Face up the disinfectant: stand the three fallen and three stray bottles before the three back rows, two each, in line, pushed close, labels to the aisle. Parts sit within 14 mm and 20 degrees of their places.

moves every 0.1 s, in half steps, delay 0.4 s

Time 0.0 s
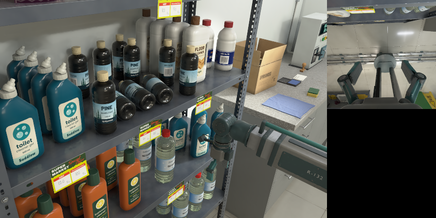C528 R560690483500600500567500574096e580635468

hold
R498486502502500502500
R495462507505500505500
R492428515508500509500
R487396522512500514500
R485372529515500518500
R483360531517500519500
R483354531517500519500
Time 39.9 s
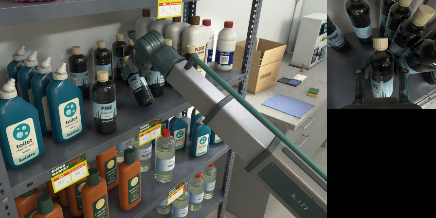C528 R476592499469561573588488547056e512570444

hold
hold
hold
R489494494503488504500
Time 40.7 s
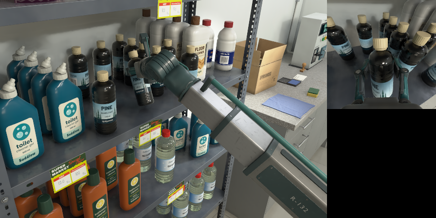C528 R480588493462537585589491544056e520578433

R419482467518432523500
R422486468516432526500
R428488469512436526500
R433490473510440527500
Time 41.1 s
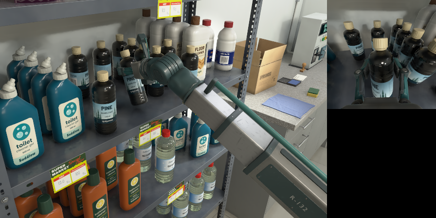C528 R472586491441529576578494563056e523581434

R435492472508444525500
R433494473506442525500
R433496473504442526500
R435496474502444526500
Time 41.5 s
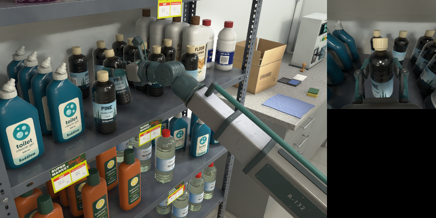C528 R459584486415514551551496586056e525586441

R441498475500448524500
R452502482499458520500
R464508488498468514500
R477514494
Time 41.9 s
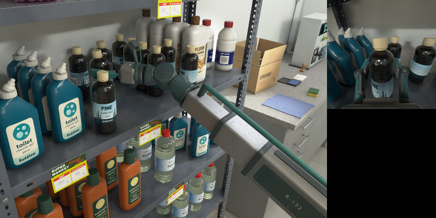C528 R449584482403501523523498597056e522592452

R487518496
R495518497
R498512498
R500506500
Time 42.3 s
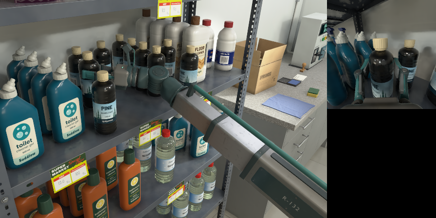C528 R441585479400491503503500600056e516597462

R500502500
hold
hold
R500502500500500500522
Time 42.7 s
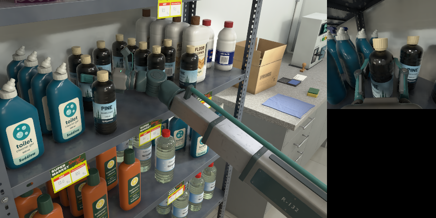C528 R440588479401490499499500600056e514601463

hold
hold
hold
hold
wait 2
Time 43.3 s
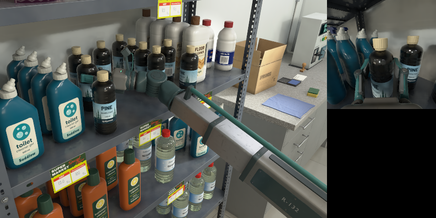C528 R440588479401489499499500600058e514601463

hold
R514498500
R533496501500500498500
R563492502501504494500
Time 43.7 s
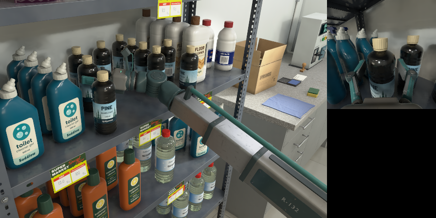C528 R440588479401489499499500600078e514601463

R588486506500510488500
R606482513499528482500
R613480522498546476493
R608482527496562474500
R603482532494570477487
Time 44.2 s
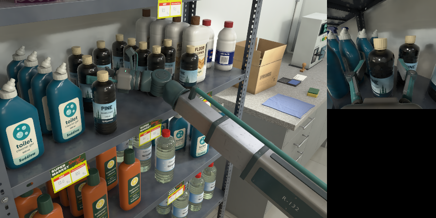C528 R445588479400491500500500600078e518601463

R592482531493570481500
R586480530493570483489
R582480531491570485500
R582482531489572486492
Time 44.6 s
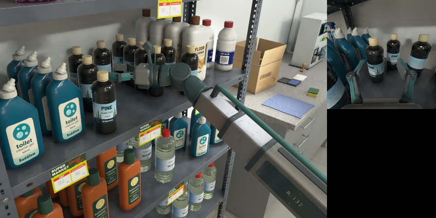C528 R460585482402502519519500598078e533593455

R584482533488576486500
R588482532486580486500
R591482534484584488500
R592480531484586490500
